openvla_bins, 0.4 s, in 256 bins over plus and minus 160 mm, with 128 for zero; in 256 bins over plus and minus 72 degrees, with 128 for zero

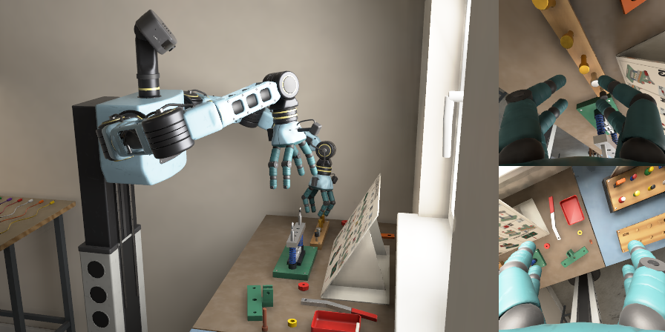R 108 26 1378, 16 97 16, -57 22 -79, 112, tips 19 -66 131, 19 66 131, -19 66 131, -19 -66 131. L 243 161 2040, -13 99 11, 72 17 -68, 39, tips 18 28 131, 19 -28 131, -19 -27 131, -19 28 131. Base. Camera 1581, -2 -96 -26

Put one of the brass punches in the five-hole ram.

128 128 128 128 128 128 255 128 128 128 128 128 128 128 128 128 128 128 128 129 143 131 128 128 128 69 128 125 128 128 132 128 128 131 128 128 124 128 128 128 128
